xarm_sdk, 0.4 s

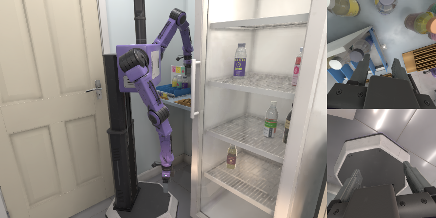R 200 -90 469, 0 0 -100, 0 -100 0, 94. L 277 548 1083, 0 1 -100, 32 -95 -1, 50. Base. Camera 395 -1203 1341, -18 94 -30, 98 18 -2
right.set_servo_cartesian([199.9, -90.2, 468.5, 179.9, 0.1, -0.3])
right.set_gripper_position(850)
left.set_servo_cartesian([277.0, 547.9, 1082.9, -179.5, 0.0, 18.8])
left.set_gripper_position(454)
base.move(0.0, 0.0, 0.0)

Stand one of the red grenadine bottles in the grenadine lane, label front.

right.set_servo_cartesian([199.3, -89.9, 468.6, 179.9, 0.1, -0.3])
left.set_servo_cartesian([357.4, 444.4, 1080.4, -179.8, 0.0, -15.7])
